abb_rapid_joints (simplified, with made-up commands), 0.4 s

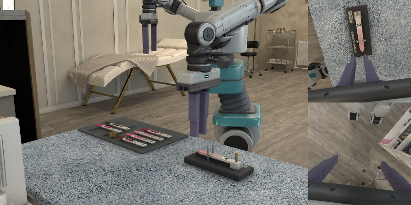R joints 114 17 -85 98 -65 98 -95, 372 -20 234, 0 0 -100, 0 100 0, 128. L joints 56 139 -87 94 -66 69 102, 44 685 83, 0 0 -100, 50 87 0, 23. Torso joints 372. Camera -81 1610 387, 25 -94 -23, -97 -26 -1
T_ROB_R: MoveAbsJ [113.9,16.9,-84.5,98.4,-65.3,98.4,-95.5], v10, fine, tool0;
T_ROB_R: g_MoveTo 128.0;
T_ROB_L: MoveAbsJ [56.1,138.6,-86.7,94.4,-65.5,69.3,102.4], v10, fine, tool0;
T_ROB_L: g_MoveTo 22.6;
Set_torso [372.3];

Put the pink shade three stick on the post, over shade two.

T_ROB_R: MoveAbsJ [113.8,16.9,-84.6,98.6,-65.4,98.3,-95.4], v10, fine, tool0;
T_ROB_L: MoveAbsJ [50.0,133.9,-77.8,108.7,-68.5,65.1,123.2], v300, fine, tool0;
Set_torso [373.2];
